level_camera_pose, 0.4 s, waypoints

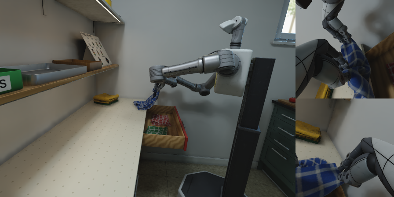R 114 324 1637, -36 93 0, -71 -27 64, 0, tips 17 40 134, 24 55 136, 6 56 136, -11 51 132. L 113 323 1497, -38 91 14, 19 23 -96, 0, tips 18 -43 133, 24 -59 135, 6 -60 135, -11 -56 131. Base. Camera 1313, 2 26 97, 100 -7 0
R528581659464593500429473564000t500500500i500500500m500500500r500500500 L528581624462591514519523404000t500500500i500500500m500500500r500500500 B500500500

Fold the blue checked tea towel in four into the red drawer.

R528569656460592501430469564000t501512497i498492497m500494497 L528568621457589514517523404000t500494498i499504498m500502499r500499500
